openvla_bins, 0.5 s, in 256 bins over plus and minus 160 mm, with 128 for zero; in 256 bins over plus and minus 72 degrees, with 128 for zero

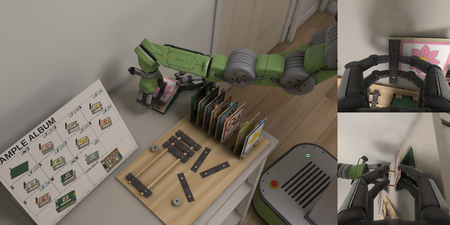R 42 -124 1564, -99 16 6, 11 34 93, 17, tips 19 -16 147, 18 17 146, -18 18 147, -18 -18 147. L -62 -48 1519, 2 60 80, 51 -70 50, 16, tips 18 16 130, 18 -16 130, -18 -16 130, -18 16 130. Base. Camera 1236, -1 -59 -80

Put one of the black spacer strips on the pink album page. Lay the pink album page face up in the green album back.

129 130 132 131 136 116 36 128 128 128 128 128 128 128 128 128 128 128 128 128 133 135 128 128 128 3 128 128 128 128 128 128 128 128 128 128 128 128 128 128 128
